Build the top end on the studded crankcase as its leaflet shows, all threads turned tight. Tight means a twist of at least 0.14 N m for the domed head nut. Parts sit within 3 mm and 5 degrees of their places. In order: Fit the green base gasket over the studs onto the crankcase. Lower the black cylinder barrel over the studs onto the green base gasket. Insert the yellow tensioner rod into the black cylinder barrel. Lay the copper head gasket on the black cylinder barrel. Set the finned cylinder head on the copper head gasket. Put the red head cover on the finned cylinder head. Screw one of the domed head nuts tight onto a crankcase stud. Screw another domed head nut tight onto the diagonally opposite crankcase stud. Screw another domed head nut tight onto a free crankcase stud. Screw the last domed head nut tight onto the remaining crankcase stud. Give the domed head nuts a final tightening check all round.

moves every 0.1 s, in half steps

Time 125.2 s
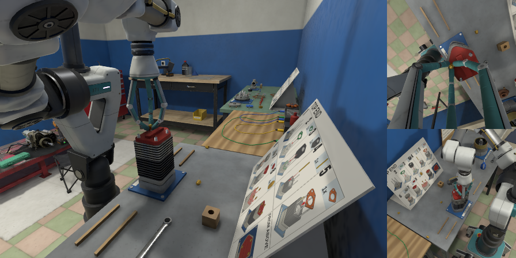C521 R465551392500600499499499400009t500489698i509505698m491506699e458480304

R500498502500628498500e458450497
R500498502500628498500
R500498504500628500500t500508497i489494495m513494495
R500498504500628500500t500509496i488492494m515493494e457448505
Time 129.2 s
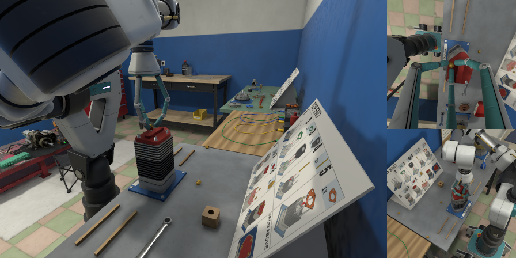C521 R465550392500600500575500434017t500485700i513507699m487507700e467495306

R498510502500402500500e502518496
R498508504500438502500
hold
hold
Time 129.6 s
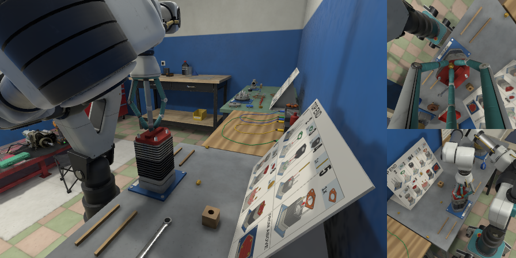C521 R465551392500600500597500474017t500485700i513507699m487507700e468497306

hold
hold
R500498502500504500500t500503500i498499500m503498500
R500498502500510500500t500505500i496498500m505497500
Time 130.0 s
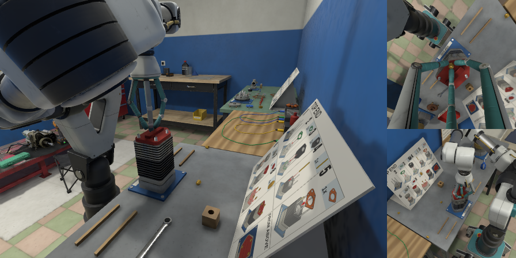C521 R465551392500600500596500474016t500486700i513507699m488507700e468497306

R500498502500532498500t500505500
R500498502500558498500t500502499i499500500m502499499
R500498504500588500500t500506498i495497498m507496497
R500498504500610500500t500511495i489494495m512493494e469454488
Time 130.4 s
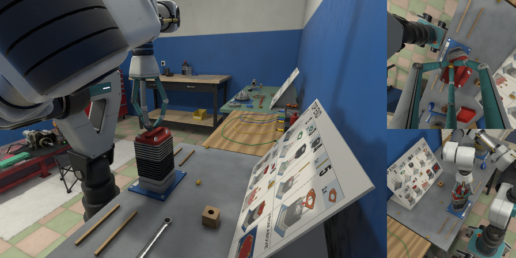C521 R465551392500600500587500451012t500487700i511506700m490506700e466494305

R500498504500624500500t500513495i485492494m515490493
R500498504500628500500t500513495m516490493
R500498502500628500500t500513495i486492494m517489492e463450491
R500498502500626500500t500511496i488493495m514490493
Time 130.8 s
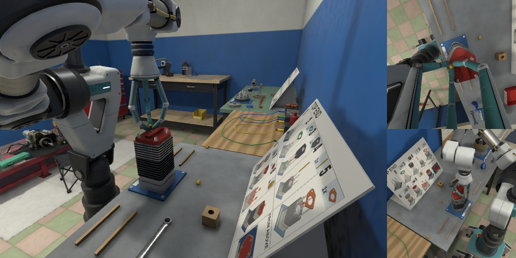C521 R465551392500600500519500402008t500489699i509505698m491506699e461484304

R500498502500628498500t500509497i491495496m513491494
R500498502500628498500t500511496i489493495m515491493e458450495
R500498504500628500500t500509497i492494496m512492495
R500498504500628500500t500510497i490493496m514491494
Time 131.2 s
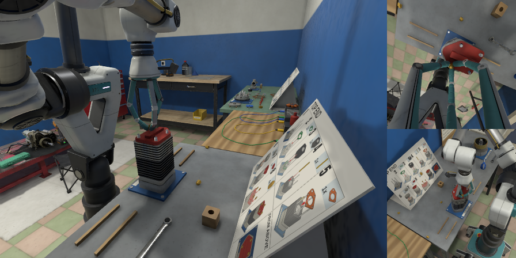C521 R465552392500600500442500418008t500489699i509506698m491505699e454474305

R500498504500628500500t500511496i488492495m516490493e457446507
R500498502500626498500t500508497i491494496m512492495
R500496502500626498500t500509497i489493496m514490494
R500498502500628500500t500508497i491494496m512491495e452448514
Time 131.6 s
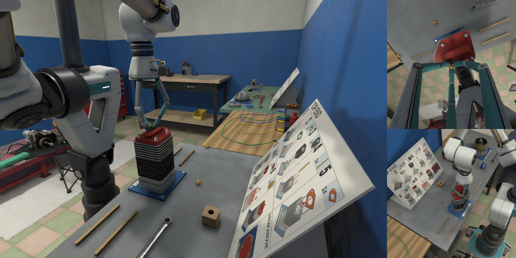C521 R465551392500600500401500485008t500489699i509506698m491506699e446464307

R500498502500628500500t500509497i490493496
R500498502500628500500t500510497i488492495m514490494
R500498502500626500500t500511496i486491494m516489493
R500498502500624500500t500510497i488492495m514490494e450450530
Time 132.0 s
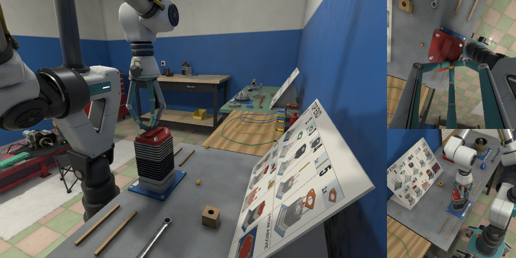C521 R465552392500600500415500553008t500490699i509506699m491506699e438454311

R500498502500614500500t500511496i486491494m516488493e458460527
R500498504498596500500t500512496i485491494e478478513
R500498502500562500500
Rt500508497i490494496m511491495
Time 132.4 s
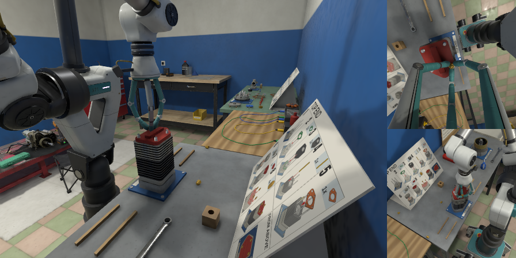C521 R465552392500600500470500596008t500490699i510505699m492506699e433449315

Ri489493495
Rt500510497i487492495m513489494
Rt500508498i490494496m511491495
R500496502498496500500t500506498i491495497m509493496
R500492502498474500500t500502499i497498499m503498499
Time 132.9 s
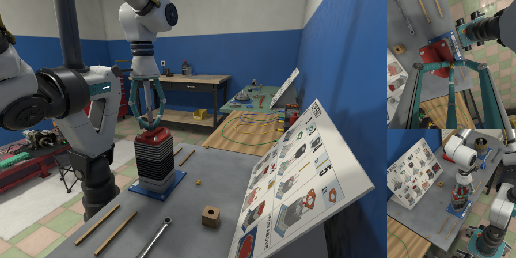C521 R465551392500600500473500596009t500489699i510506699m491506699e433449315

R500488502500444500500t500499500i501500500m499500500
R500486502500412500500t500499500i501500500m499501500
R498486502500388500500t500498500i501500500m498501500
R498492504500376500500t500498500
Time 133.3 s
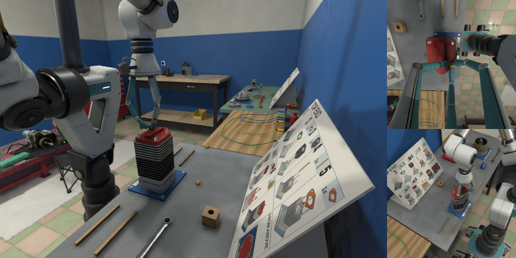C521 R465550392500600500431500573013t500488699i512507699m489507700e438455310

R500496504500372500500i501500499e546558471
R500498504498372500500
R498498504498372500500i501501500m498501500
R498498504498372500500t500499500e543556481
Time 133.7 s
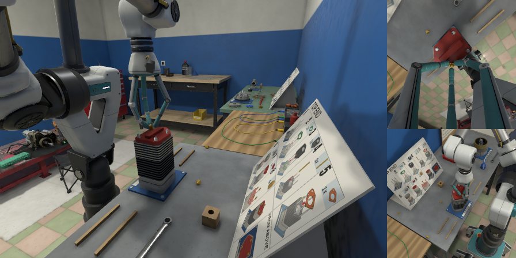C521 R465549392500600500400500500014t500486699i512507699m488507700e447465306

R500498502500372500500
R500498502500372500500
R498500504500372500500e537558490
R500500504498372500500
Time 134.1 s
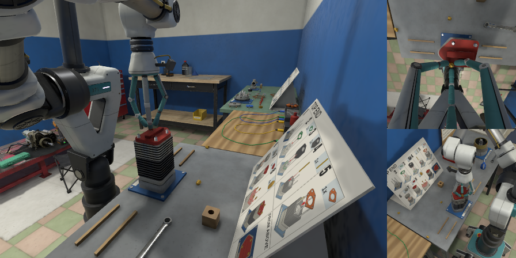C521 R465549392500600500431500428017t500485699i513507699m487508700e455475304

R498498504498372500500
R500498504498372500500t500499501e535556496
R500498502500372502500
R500498502500372502500e528554499
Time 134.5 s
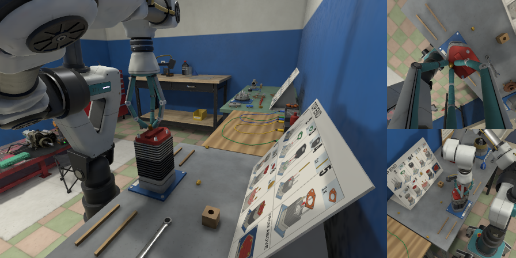C521 R465549392501600500495500400017t500485700i513507699m487508700e461485304

R498500504500372500500
R498502504498372500500
R498506504498374500500e520540502
R500510502498384500500e508526497
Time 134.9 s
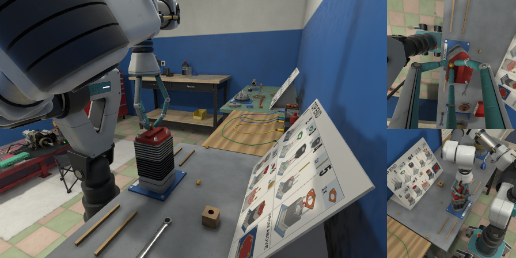C521 R465550392500600500576500434018t500484700i513507699m487508700e467494306

R500510502500402500500e505524495
R498506504500438500500e505522495
hold
hold
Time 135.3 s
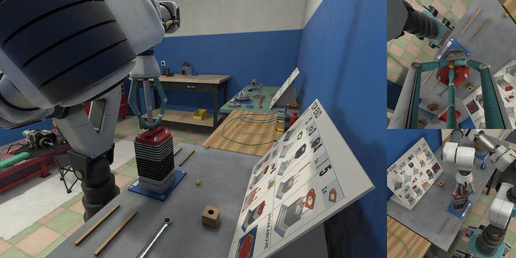C521 R465551392500600500597500474018t500484700i513507699m487508700e468497306

hold
hold
R500500502500504500500t500506500i497498501m505497500
R500498502500510500500
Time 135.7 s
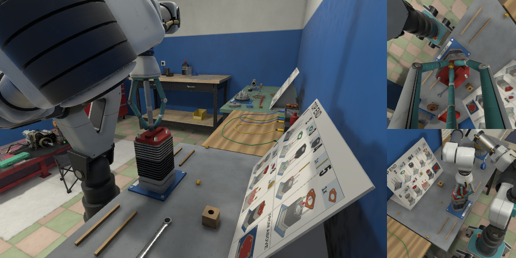C521 R465551392500600500596500473013t500487700i512507700m489507700e468497306

R498498502500532500500i496498500
R500498504500558500500t500505498i496498498m504498498
R500500504500588500500t500510495i490495495m509494495e475464489
R500498504500610500500t500512495i487493494m512491494
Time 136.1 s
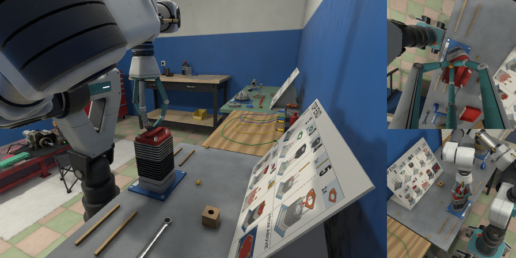C521 R465552392500600500578500437009t500488699i509505699m491506699e466493305

R498498504500624500500t500514495i486492494m514491494
R500498502500628500500m515490493e463450489
R500498502500628500500t500509497i491494496m510492495
R500496502500628498500
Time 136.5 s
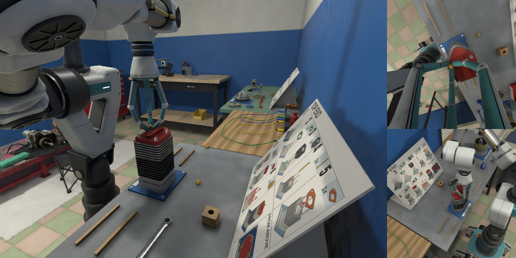C521 R465552392500600500509500400008t500489699i509504698m491506699e460484304

R500498502500628498500t500510496i489496496m512491494e460450495
R500498502500628500500t500509497i491496497m511492495
R500498502500626500500t500510496i489495496m513491494e458446501
R500496502500626500500t500511496i488493495
